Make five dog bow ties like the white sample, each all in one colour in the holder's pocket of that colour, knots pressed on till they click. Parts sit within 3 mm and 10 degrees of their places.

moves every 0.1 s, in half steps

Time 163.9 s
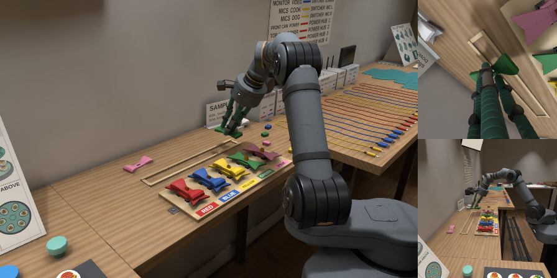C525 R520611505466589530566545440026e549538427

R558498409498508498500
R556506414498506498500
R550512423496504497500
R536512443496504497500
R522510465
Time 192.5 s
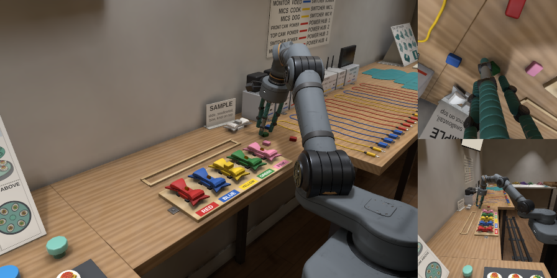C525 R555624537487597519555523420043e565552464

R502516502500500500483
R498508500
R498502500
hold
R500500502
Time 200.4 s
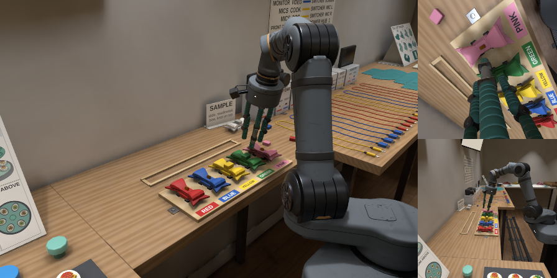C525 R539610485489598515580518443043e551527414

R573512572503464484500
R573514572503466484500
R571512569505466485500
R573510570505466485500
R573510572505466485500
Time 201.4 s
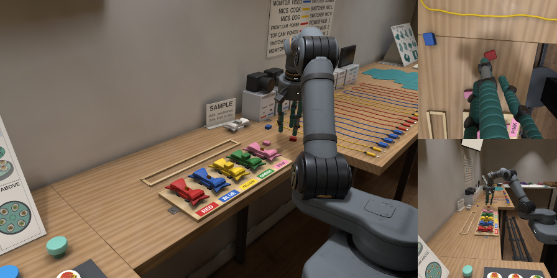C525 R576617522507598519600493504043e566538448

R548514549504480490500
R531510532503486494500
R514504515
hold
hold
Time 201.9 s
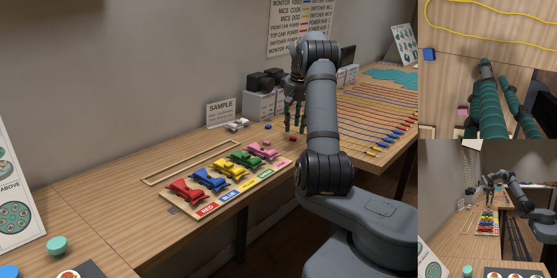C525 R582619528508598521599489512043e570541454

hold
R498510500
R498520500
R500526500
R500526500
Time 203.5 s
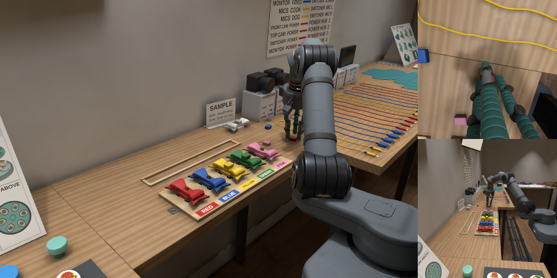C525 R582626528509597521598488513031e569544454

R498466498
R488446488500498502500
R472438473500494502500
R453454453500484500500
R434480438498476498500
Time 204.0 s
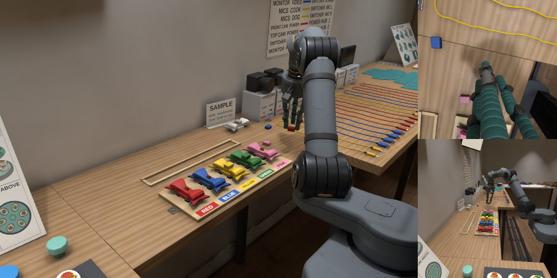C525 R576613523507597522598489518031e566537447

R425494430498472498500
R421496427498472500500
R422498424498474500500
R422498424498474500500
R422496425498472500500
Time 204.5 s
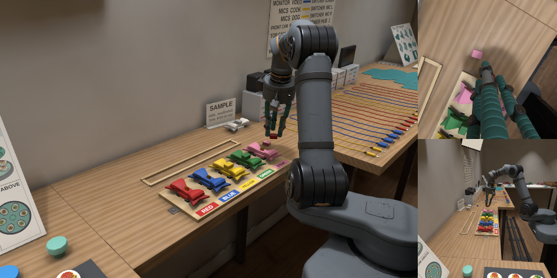C525 R555612503502597523590488542031e556529427

R422496425498472500500
R422498425498472500500
R422498425498474500500
R420498425498474502500
R420496425498472502500
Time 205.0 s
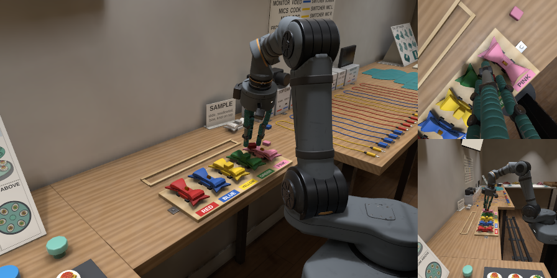C525 R534611483496597523576488564031e550525410

R420496425500472500500
R422498424500472500500
R422498424498472500500
R422496425498472500500
R422496425498474500500e481500456
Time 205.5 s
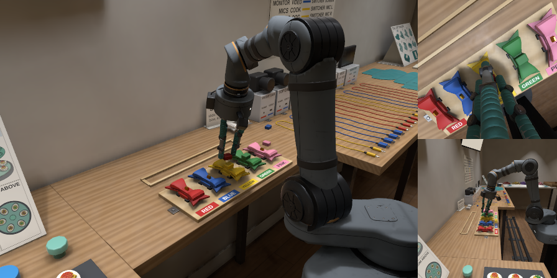C525 R513610462491597521557488582031e546523396

R422498424500474502500
R424500426500472502500
R426502432500470502500
R430508435498474500500
R436512438498480500500
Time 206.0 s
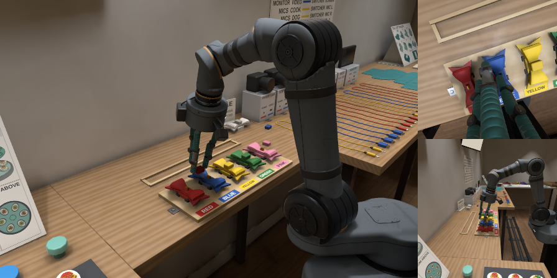C525 R493611443486597518534488593031e541523387

R451512453500486502500
R469508470500490502500
R486504487
hold
R500500500
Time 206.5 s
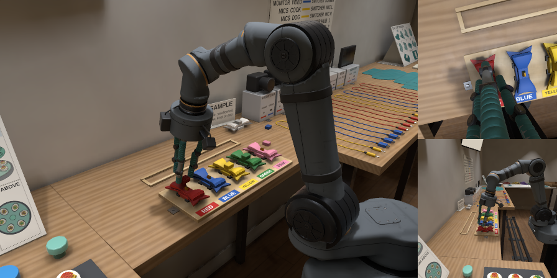C525 R485613436484597516527488596031e539524386

hold
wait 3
R502500502
hold
hold
hold
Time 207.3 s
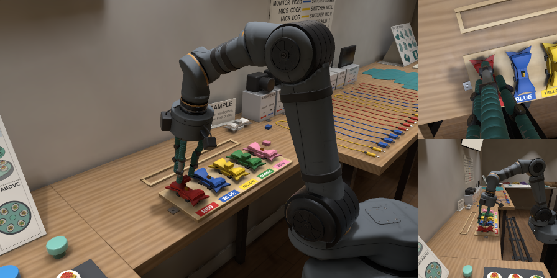C525 R485613436484597516527488596031e539524386

R503500494
R504502489
R507506485
R506508487
R503512492
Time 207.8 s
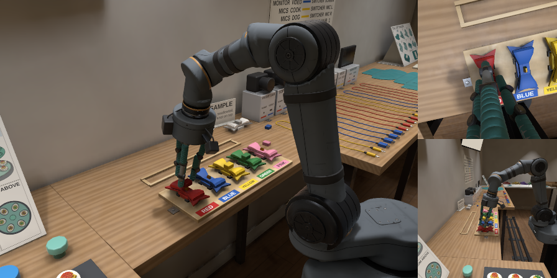C525 R487614433484597516527488596031e540523384

R500514498
R500516500
R500516500
R500510500
hold
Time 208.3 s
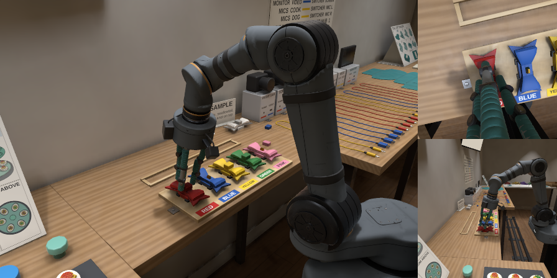C525 R487617433484597516527488596031e539524384

hold
R500510500498500498490
R500514500
R500522502500500500500
R500530502
R498532502
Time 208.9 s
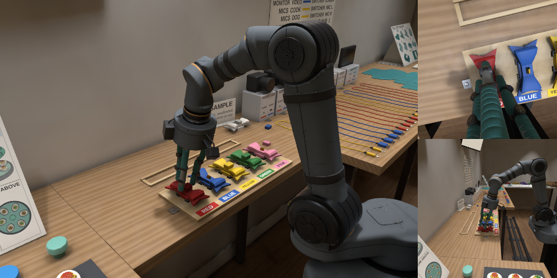C525 R487617433483597517527489596031e539524384

R498536502
hold
R495504503500500500500
hold
hold
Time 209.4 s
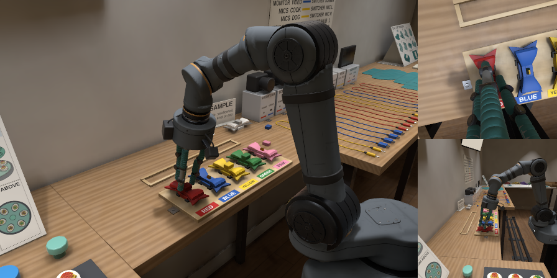C525 R486617434484597516527488595031e539524384

R498504502500500500500
hold
R498504502498500500510
R500504500498500500500
R500504498498500498500
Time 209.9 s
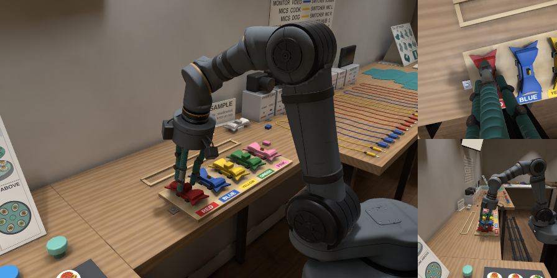C525 R486617434484597516527489596037e539524385

hold
hold
R500500500500500500491
R500500500500500500487
hold
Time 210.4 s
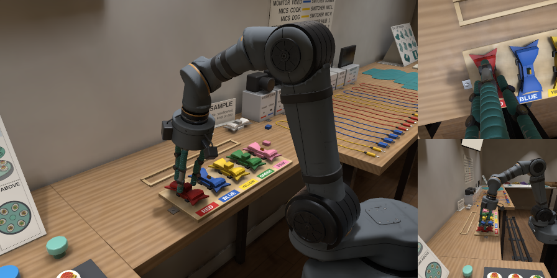C525 R486617433485598515527489596034e539524385

hold
hold
hold
R500500502500500500495
hold
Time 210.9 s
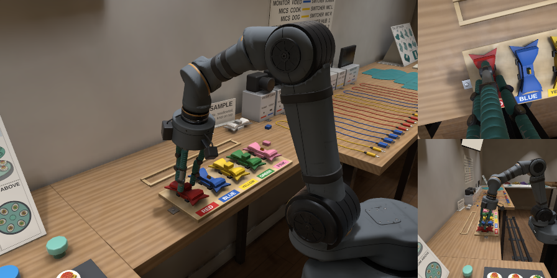C525 R486617433485598515527489596031e539524385

R500496500
R500494500
hold
hold
hold
R500504500
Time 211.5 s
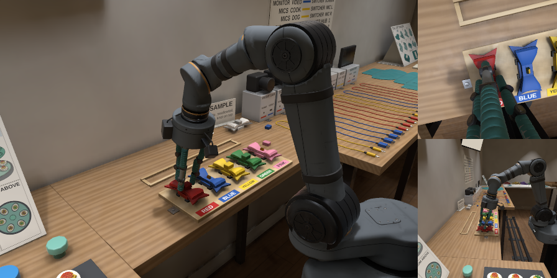C525 R486617433485598515527489596031e539524385

R500508500500500500510
R500506500500500500509
hold
hold
R500498500
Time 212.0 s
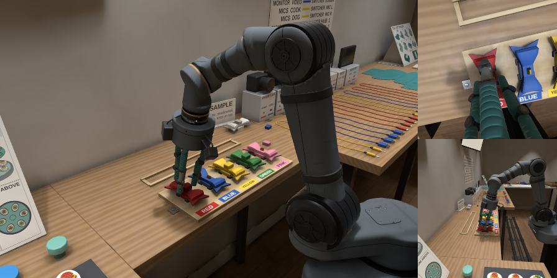C525 R486618433485598515527489596040e539524385

R500486500
R504470503500502500500
R511462516500508500500
R523464530500514500503
R542480552500524500500
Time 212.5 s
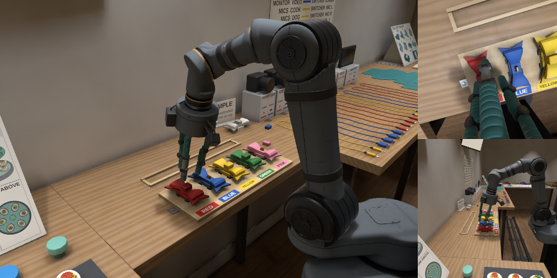C525 R490610438486598517535489593043e541523385

R557496569500532500500
R562504576500536498500
R562506578500536498500
R562506578500536500500
R564506576500536500500
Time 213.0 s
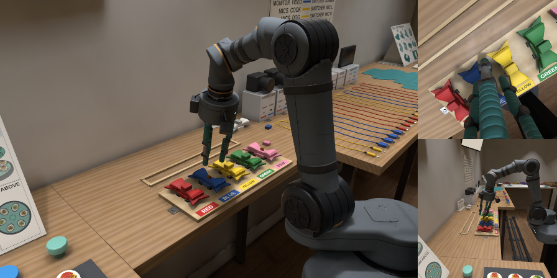C525 R507611458492598520563489577043e543523394

R564504576502536500500
R562504576502536498500
R562504576500536498500
R562504578500536500500
R564504578502536500500
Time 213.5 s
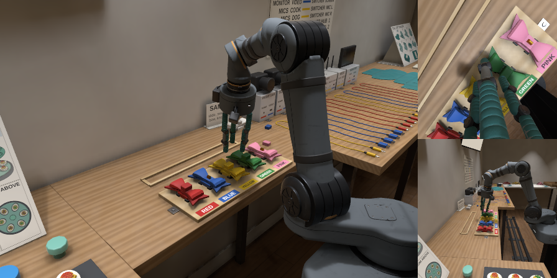C525 R523612479500598521585489551043e544526408

R564504576502536500500
R562504574502536500500
R562506576502536498500
R562506574502536498500
R560506573502536500500
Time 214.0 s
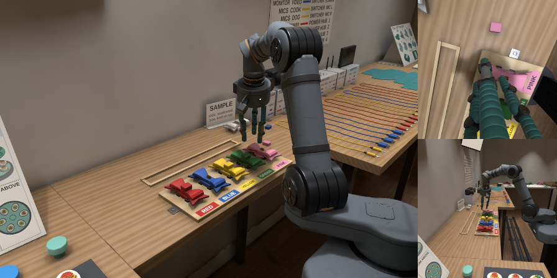C525 R541613499508598521597488520043e548530425

R555506568502534500500
R552510562500532500500
R549518559502530500500e512534559
R549524559502526500500
R538522547502518500500
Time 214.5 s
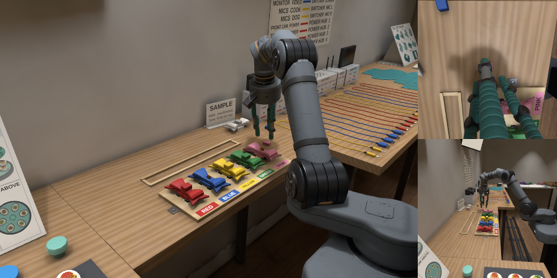C525 R554618515513598518599488492043e552538443

R527516533502512500500
R512508514
hold
hold
hold
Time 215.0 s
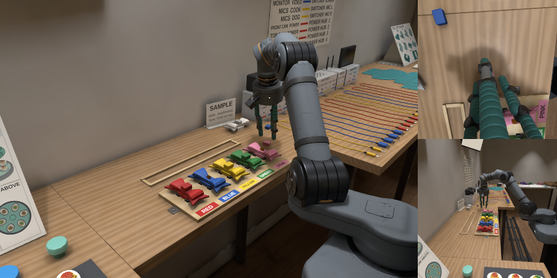C525 R557619518513597518599489488043e553541447

R498508500
R498518500
R498524500500502500500
R500524500
R500520498
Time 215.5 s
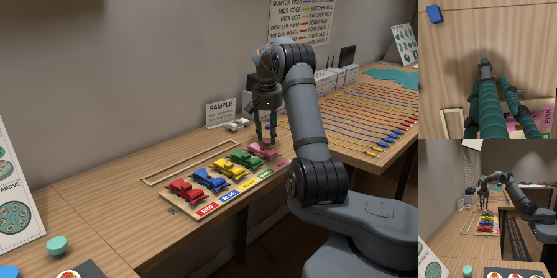C525 R556624518514597518599488487043e553542447

R500514500502500500483
hold
R502502502
hold
hold
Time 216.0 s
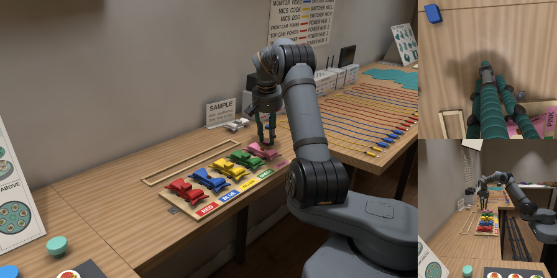C525 R556626518513597518599489487032e553542447

hold
R500484500500500500494
R500466498500498500500
R497446493500492500500
R492438488498484500500
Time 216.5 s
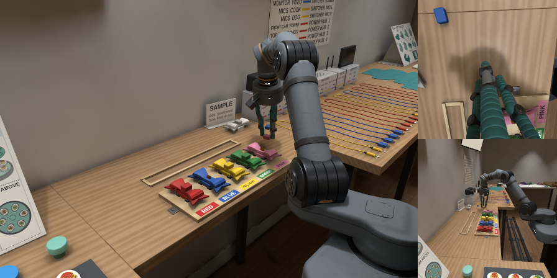C525 R556617518513597519599489492031e553540445

R487454480498468498500
R484478473500452498500
R481490466500444500500
R482492464498442500500
R481496466498442500500
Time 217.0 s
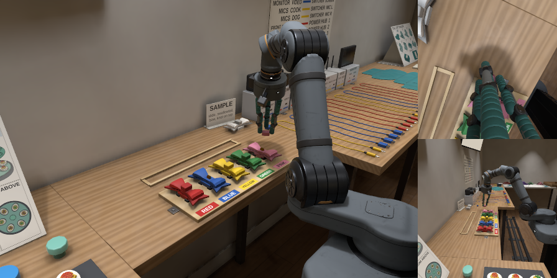C525 R552612510504597523592488537031e555532435

R480498466498442500500
R480498464498440500500
R480498464500440500500
R482502464500442500500
R482504464498442500500
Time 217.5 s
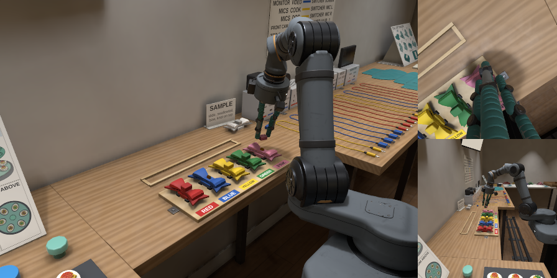C525 R546612500491597521559488580031e557527427

R481504466498444500500
R483504471498450500500e500498488
R488504478500464500500
R493502484500476500500
R497500493498488500500
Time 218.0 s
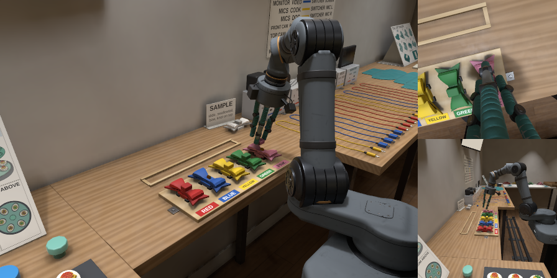C525 R543612494484597516528488595031e557526424

R500500498
hold
hold
R503500494
R506502491500502500500
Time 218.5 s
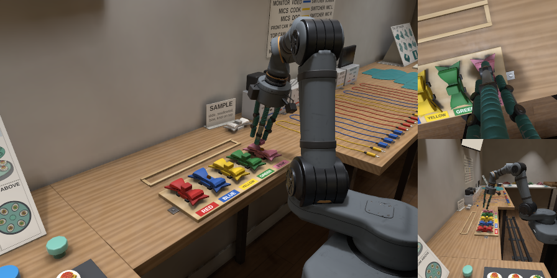C525 R543613493484598516527489596031e558526424

R508506489500504500500
R506512489
R503514494
R500514498
R500514500
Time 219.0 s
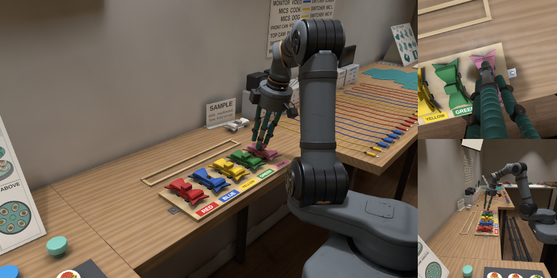C525 R544616491485598516529489595031e558526423

R500516500
hold
R502506500
hold
hold
R500510500500500500490
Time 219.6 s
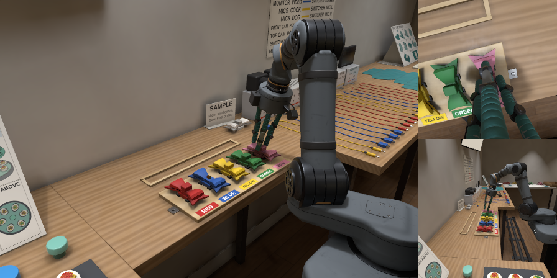C525 R544617491484597516529489595031e558526423

R500514500
R500522500
R500530502
R500534502
R500534502
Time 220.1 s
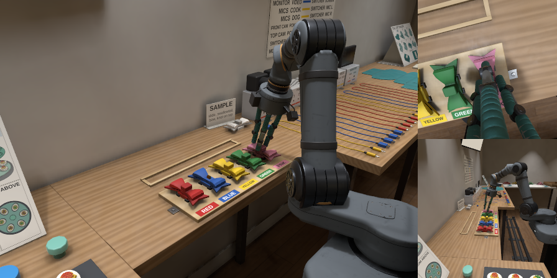C525 R544617491484597517529488595031e558526424

hold
R497504506500500500500
hold
R499504506500500500500
R499504504
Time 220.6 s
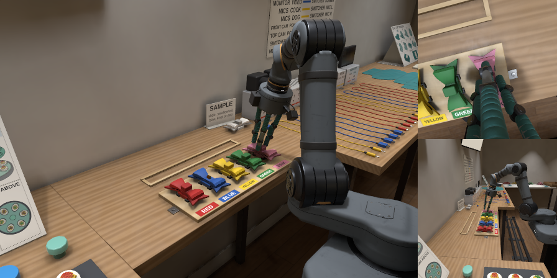C525 R544617491484597516529489595031e558526424

hold
R497504504502500500510
R499504504500500500500
R502504500
hold
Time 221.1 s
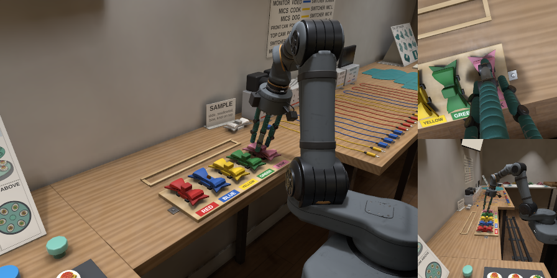C525 R544618492484597516529489595041e558526424

hold
R498498500500500500491
R500500500500500500487
hold
hold
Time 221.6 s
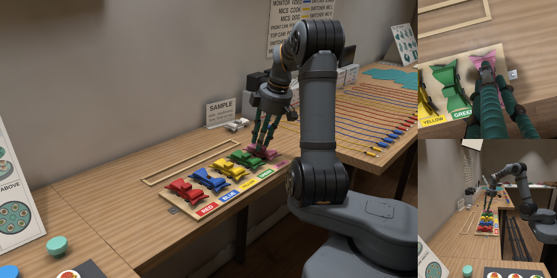C525 R544618491484597516529489595032e558526424

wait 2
R500500500500500500496
hold
R500496502
R500494502
R500496500
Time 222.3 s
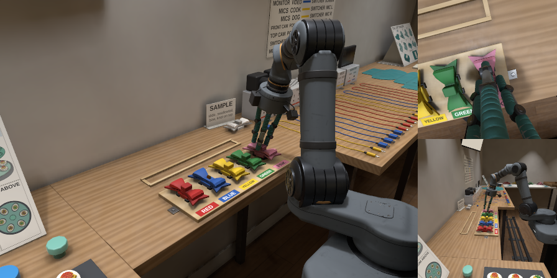C525 R544617492484597516529489595031e558526424

hold
hold
R500502500
R500506500500500500510
R500506500500500500509
R500502500
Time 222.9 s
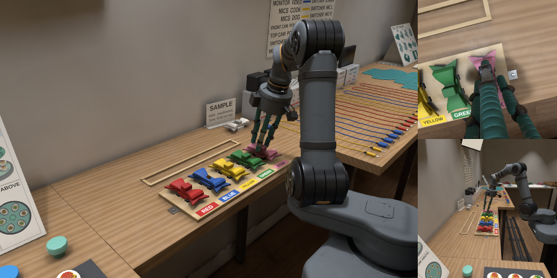C525 R544618492484597516529489595040e558526424

hold
R500496500
R500484500
R501472506
R509470532504498503503
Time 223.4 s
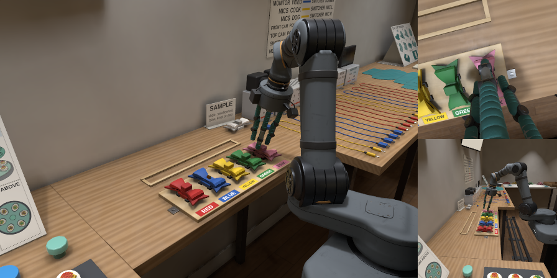C525 R544614492484597516529489595040e558526423

R516478562505496507500
R524492585507494509500
R526504596510494510500
R527510600512494512500
R527510602512492512500
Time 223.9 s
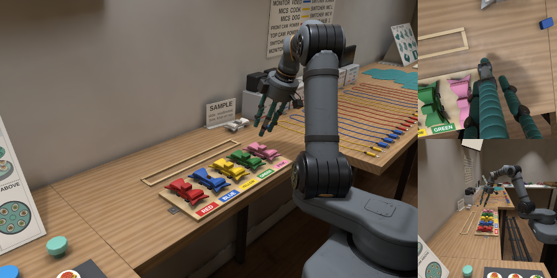C525 R550613514476595522525485595043e565531440

R529510604512492510500
R529510602512494510500
R527512602512494512500
R527512600514494513500
R526514596512494512500
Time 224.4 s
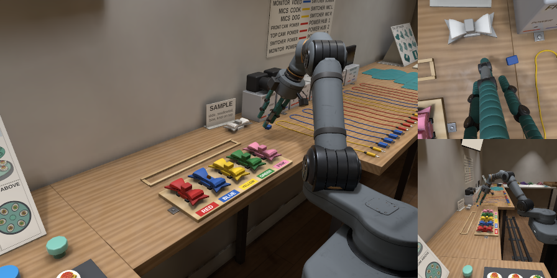C525 R558616541465590528521478595044e577543462

R522514585510496510500
R515512564509496508500
R509508540507498505500
R505502519
hold
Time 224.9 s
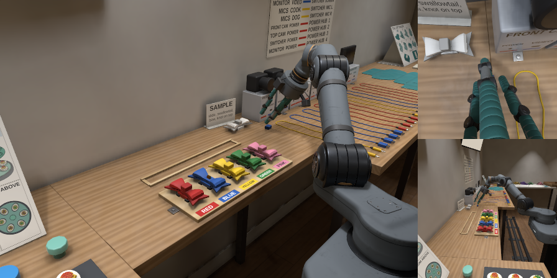C525 R562619555459586531519475595044e585553473

hold
R498500502
hold
R500502500
R500510498
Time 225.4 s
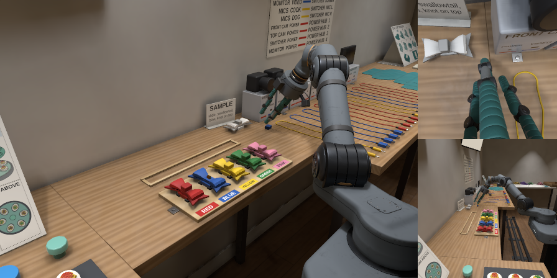C525 R561619556459586532519474595044e584553473

R498518498500498500500
R498524498
R498526500500498500500
R498522500
R500516500500500500483
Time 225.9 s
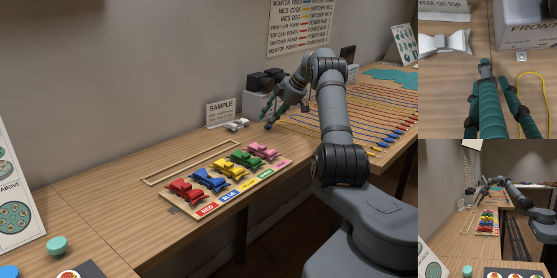C525 R561624555459586531518474595044e584555474

R500508500
hold
hold
hold
hold
